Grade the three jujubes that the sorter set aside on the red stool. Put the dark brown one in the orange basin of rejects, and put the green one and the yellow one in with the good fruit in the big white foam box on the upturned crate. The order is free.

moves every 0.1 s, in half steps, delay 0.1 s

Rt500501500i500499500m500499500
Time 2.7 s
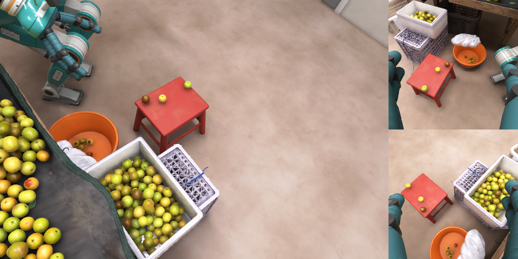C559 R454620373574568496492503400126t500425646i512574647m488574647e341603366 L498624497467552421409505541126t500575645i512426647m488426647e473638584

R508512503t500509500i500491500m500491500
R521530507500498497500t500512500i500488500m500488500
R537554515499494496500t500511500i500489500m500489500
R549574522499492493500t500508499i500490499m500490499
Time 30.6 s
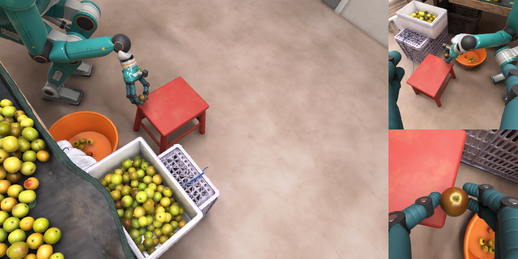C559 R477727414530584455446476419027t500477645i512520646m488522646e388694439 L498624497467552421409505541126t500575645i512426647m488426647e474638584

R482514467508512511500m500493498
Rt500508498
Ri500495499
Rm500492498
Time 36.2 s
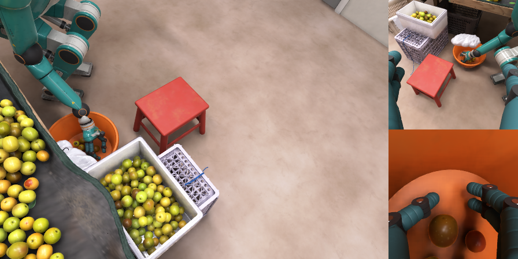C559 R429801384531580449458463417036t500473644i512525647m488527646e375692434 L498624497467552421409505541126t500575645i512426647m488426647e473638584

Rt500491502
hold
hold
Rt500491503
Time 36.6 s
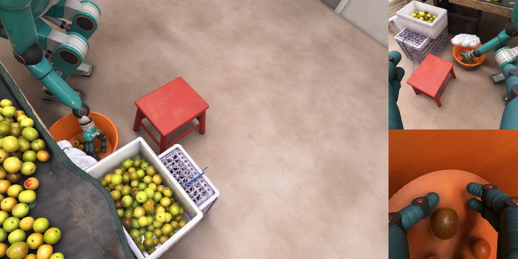C559 R429801384531580449458463417036t500473644i512525647m488527646e375692434 L498624497467552421409505541126t500575645i512426647m488426647e473638584

hold
Rt500490503
hold
hold
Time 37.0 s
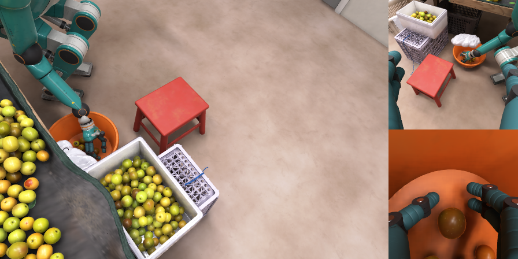C559 R429801384531580449458463417036t500473645i512525647m488527646e374692434 L498624497467552421409505541126t500575645i512426647m488426647e473638584

hold
Rt500489502
hold
hold
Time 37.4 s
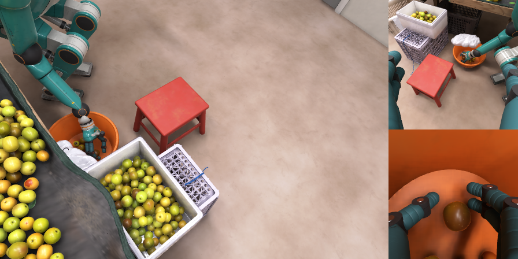C559 R429801384531580449458463417036t500473645i512525647m488527646e374692434 L498624497467552421409505541126t500575645i512426647m488426647e473638584

hold
hold
Rt500488501
hold
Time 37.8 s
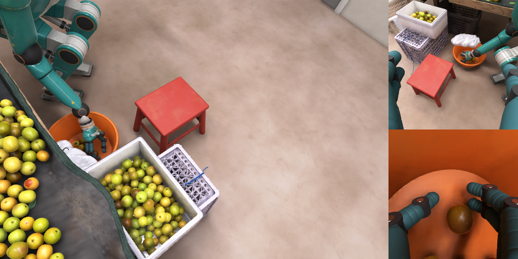C559 R429801384531580449458463417036t500473645i512525647m488527646e374692434 L498624497467552421409505541126t500575645i512426647m488426647e473638584

Rt500489501
hold
hold
hold
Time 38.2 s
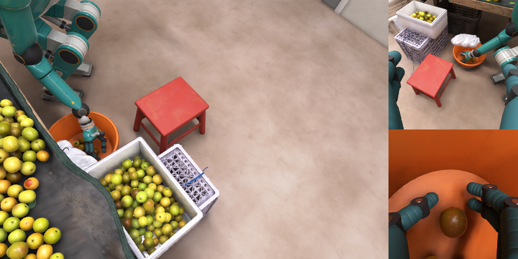C559 R429801384531580449458463417037t500472645i512525647m488527646e374692434 L498624497467552421409505541126t500575645i512426647m488426647e473638584

hold
Rt500491502
hold
hold
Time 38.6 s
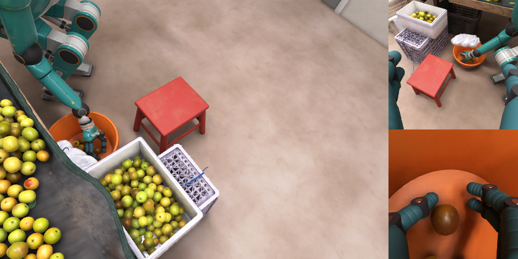C559 R429801384531580449458463417037t500472645i512525647m488527646e374692434 L498624497467552421409505541126t500575645i512426647m488426647e473638584

hold
hold
Rt500492502
hold
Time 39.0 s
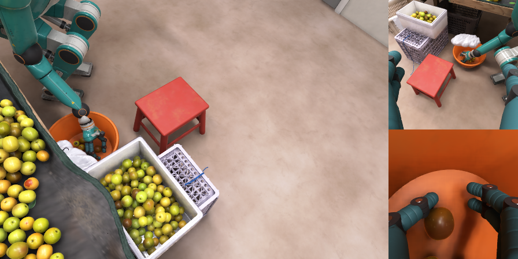C559 R429801384531580449458463417037t500472645i512525647m488527646e374692434 L498624497467552421409505541126t500575645i512426647m488426647e473638584

hold
hold
hold
Rt500492502
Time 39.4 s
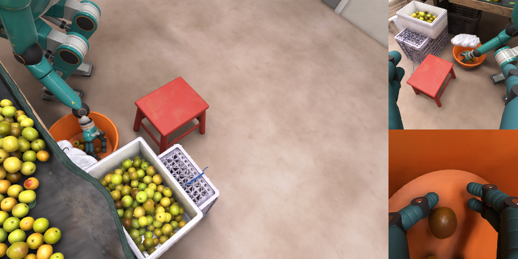C559 R429801384531580449458463417037t500472645i512525647m488527646e374692434 L498624497467552421409505541126t500575645i512426647m488426647e473638584

hold
hold
hold
hold
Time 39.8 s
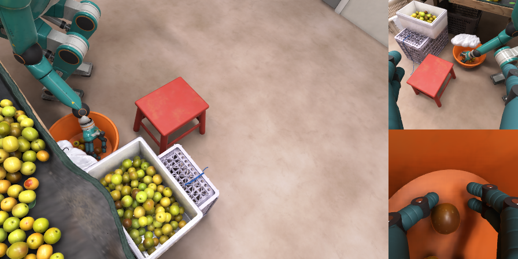C559 R429801384531580449458463417037t500472645i512525647m488527646e374692434 L498624497467552421409505541126t500575645i512426647m488426647e473638584

Rt500493502
hold
hold
hold
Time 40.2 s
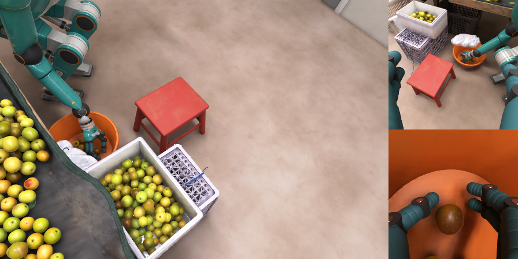C559 R429801385531580449458463417036t500473645i512525647m488527646e374692434 L498624497467552421409505541126t500575645i512426647m488426647e473638584

hold
hold
hold
hold
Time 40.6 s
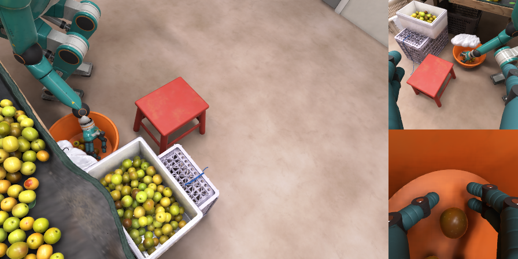C559 R429801385531580449458463417036t500473645i512525647m488527646e374692434 L498624497467552421409505541126t500575645i512426647m488426647e473638584

hold
hold
hold
hold
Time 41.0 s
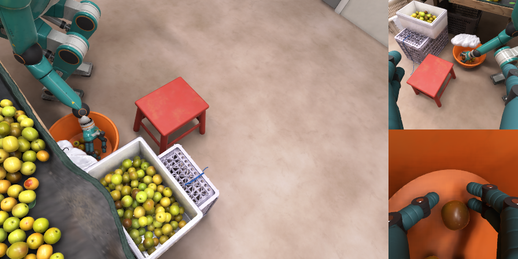C559 R429801385531580449458463417036t500473645i512525647m488527646e374692434 L498624497467552421409505541126t500575645i512426647m488426647e473638584

hold
hold
hold
hold
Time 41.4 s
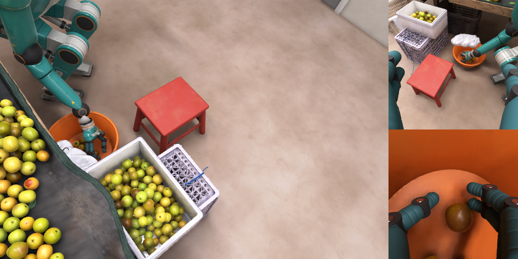C559 R429801385531580449458463417036t500473645i512525647m488527646e374692434 L498624497467552421409505541126t500575645i512426647m488426647e473638584

hold
hold
hold
hold
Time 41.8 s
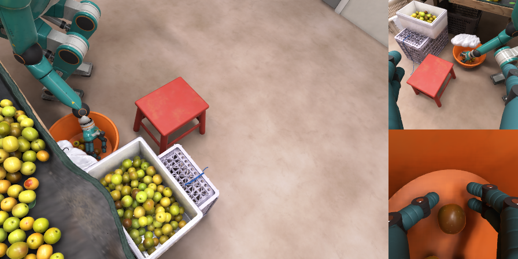C559 R429801385531580449458463417036t500473645i512525647m488527646e374692434 L498624497467552421409505541126t500575645i512426647m488426647e473638584

hold
hold
hold
Rt500492502
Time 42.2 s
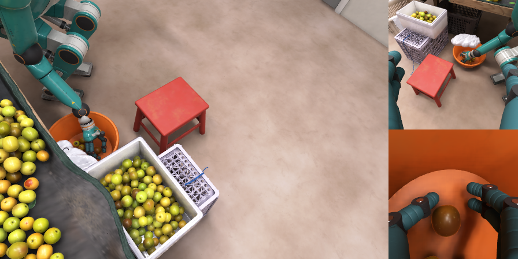C559 R429801385531580449458463417036t500473645i512525647m488527646e374692434 L498624497467552421409505541126t500575645i512426647m488426647e473638584

hold
hold
hold
hold
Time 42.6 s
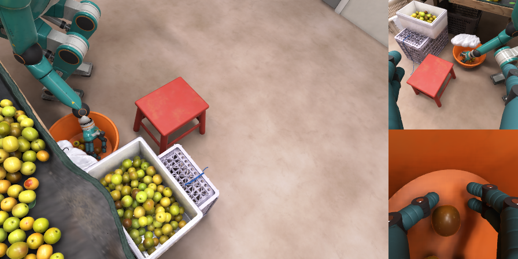C559 R429801385531580449458463417036t500473645i512525647m488527646e374692434 L498624497467552421409505541126t500575645i512426647m488426647e473638584

hold
hold
hold
hold
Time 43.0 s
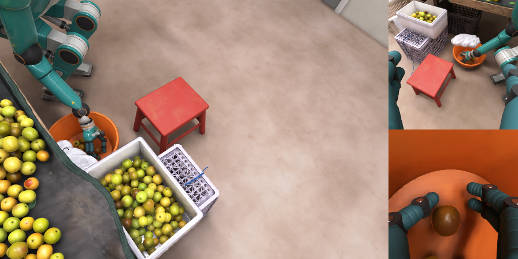C559 R429801385531580449458463417036t500473645i512525647m488527646e374692434 L498624497467552421409505541126t500575645i512426647m488426647e473638584

hold
hold
hold
R501492501501506504500t500491501i500502499m500501500
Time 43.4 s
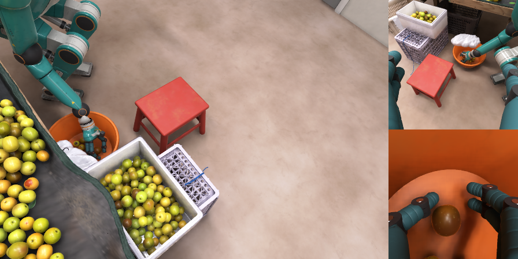C559 R429801385531580449458463417036t500472645i512525647m488527646e374692434 L498624497467552421409505541126t500575645i512426647m488426647e473638584

R503478503503514506500t500489501i500504499m500503500e486496505
R507458507504520507500t500493501i500504500e479494510
R507444510508526509500t500503499
R511436511514530509500t500506499
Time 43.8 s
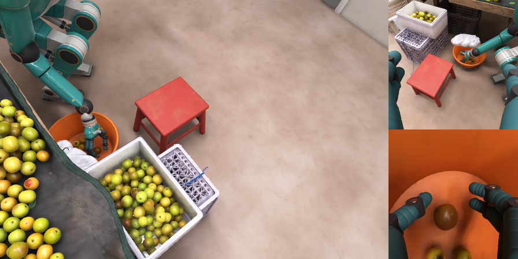C559 R430793386519584449449464422049t500463646i512529646m488529646e370691436 L498624497467552421409505541126t500575645i512426647m488426647e473638584

R515434504515532507500t500499499i500508500m500507500
R523428495517532506500t500488500i500516500m500515500
R531422486518530505500t500486500m500515500
R540416478518528502500t500490500i500511500e527508485
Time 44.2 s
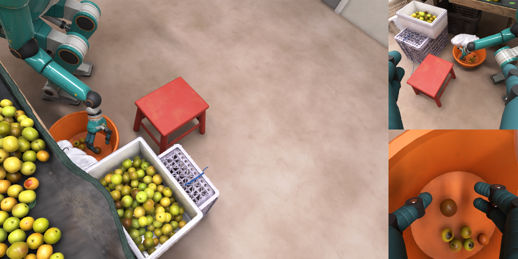C559 R433779386506590456435470430061t500460646i512538647m488538647e370691439 L498624497467552421409505541126t500575645i512426647m488426647e473638584

R547416471517526500500m500505500e540512475
R553416471517524500500e550512474
R553418477516522499500e554510475
R547426485511518497500
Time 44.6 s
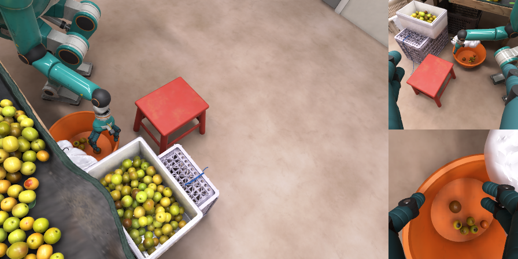C559 R444761381499595468422479441074t500454645i512545647m488545646e378693435 L498624497467552421409505541126t500575645i512426647m488426647e473638584

R540436489509514497500
R528452498506508500500
R520466500504506501500
R511482500
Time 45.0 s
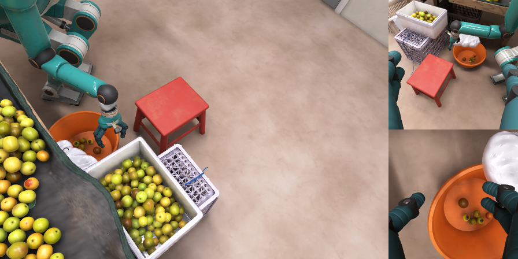C559 R451749379498597474417484447075t500454645i512545647m488545647e387694432 L498624497467552421409505541126t500575645i512426647m488426647e473638584

hold
hold
hold
R490516507497494503500t500509500i500492500m500491500
R477532514494488508500t500512500i500488500m500488500
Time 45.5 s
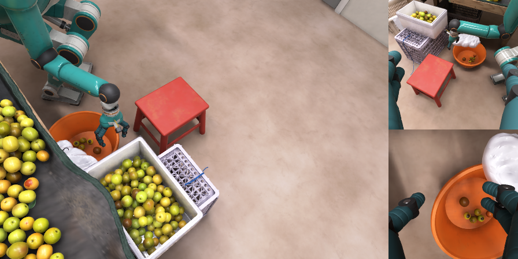C559 R452747379497597474417484447075t500454645i512545647m488545647e389694431 L498624497467552421409505541126t500575645i512426647m488426647e473638584

R464546521490482515500t500512500i500488500m500488500
R457554522488476520500i500493500m500494500
R456556523490474524500m500497500
R456554523492474527500t500503500i500497500m500497500
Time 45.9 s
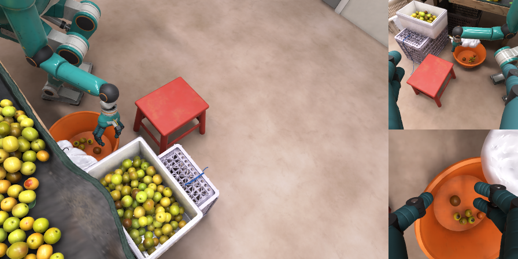C559 R444758384490594466428470437051t500466646i512534647m488534647e382693434 L498624497467552421409505541126t500575645i512426647m488426647e473638584

R456550521495476527500m500498500
R456546518498476527500t500506499i500495499m500495499e487500490
R457544516500476528500t500501500i500499500m500499500e492500486
R459540515502476528500t500504499i500496499m500496499
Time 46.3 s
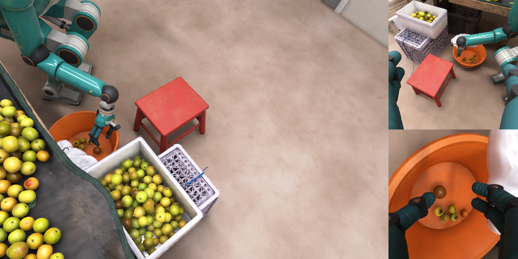C559 R435767387479590461446456428046t500469645i512531647m488531647e380693433 L498624497467552421409505541126t500575645i512426647m488426647e473638584

R462536512505476528500t500499500i500500501m500501500
R463534511507476527500t500503500i500497500m500498500
R466530511509476527500t500499500i500500501m500500501
R466528508509476527500
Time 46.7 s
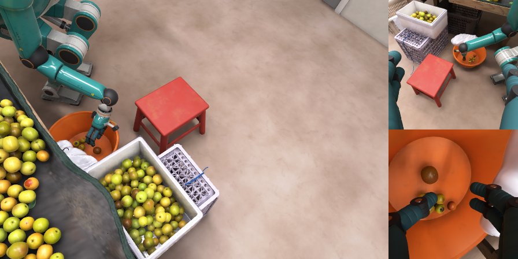C559 R426775390468585458471449419042t500471645i512529647m488529646e380693431 L498624497467552421409505541126t500575645i512426647m488426647e474638584

R467528507512476527500
R467526507512476527500
R470522507514476526500
R472522505515478524500
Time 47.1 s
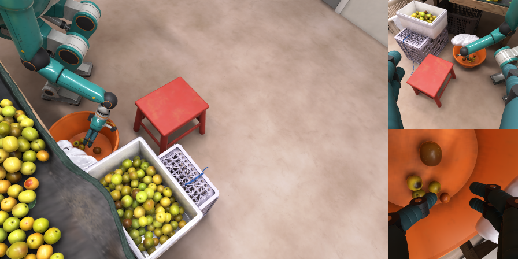C559 R419781392458581458497453412042t500470645i512529647m488529647e382693428 L498624497467552421409505541126t500575645i512426647m488426647e474638584

R473520504515478524500
R475518502518476524500
R476518501519476523500
R479518501518476522500
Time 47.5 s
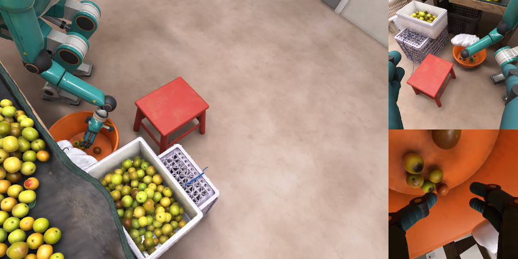C559 R413786393451577460520465408042t500470645i512529647m488529647e384694426 L498624497467552421409505541126t500575645i512426647m488426647e474638584

R480516500518478522500
R480514500518478522500
R483514500521476522500
R484512501521476522500
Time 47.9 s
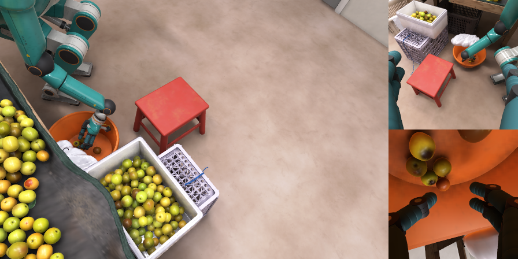C559 R408789393445574461541483410042t500470645i512529647m488529647e387694423 L498624497467552421409505541126t500575645i512426647m488426647e474638584

R489510497518480519500
R490510498517482514500
R493508498513486510500
R494504500510490507500
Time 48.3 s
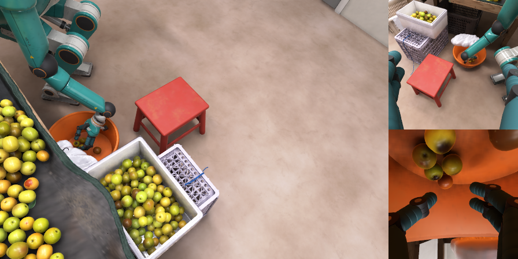C559 R405792392441571462556502417042t500470645i512529647m488529647e391694421 L498624497467552421409505541126t500575645i512426647m488426647e474638584

R499502499
R499502499501498501500
hold
hold
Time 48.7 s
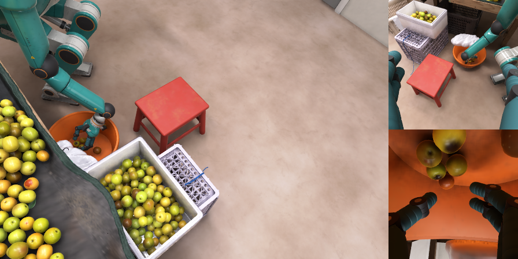C559 R404792392440571462560508420042t500470645i512529647m488529647e392694421 L498624497467552421409505541126t500575645i512426647m488426647e474638584

R487506496500502500500
R469516491500504500500
R459520487499506499500
R461520488
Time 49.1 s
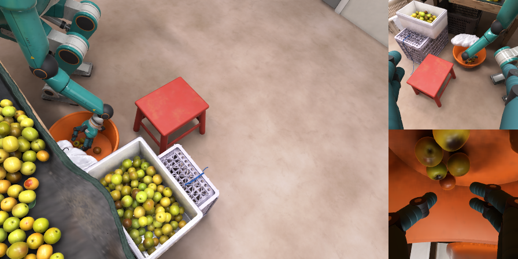C559 R401794391440571463559508420042t500470645i512529647m488529647e391693420 L498624497467552421409505541126t500575645i512426647m488426647e474638584

R469524491501504499500
R480526494t500503501i500494500m500495500
R490522496t500504501m500494500
R496518499t500504500i500493499
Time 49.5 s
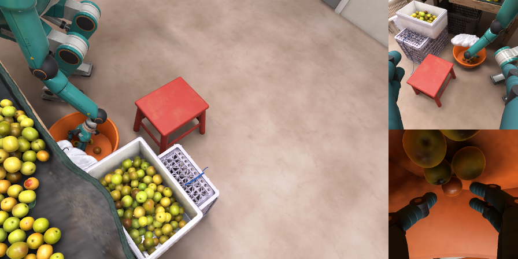C559 R394800389439571465556508418039t500471645i512527647m488527647e394693419 L498624497467552421409505541126t500575645i512426647m488426647e474638584

R497510500t500505500i500493500m500494500
R500502500499500499500t500506500i500494500m500494500
Ri500494500m500494500
Rt500505500i500494500m500494500
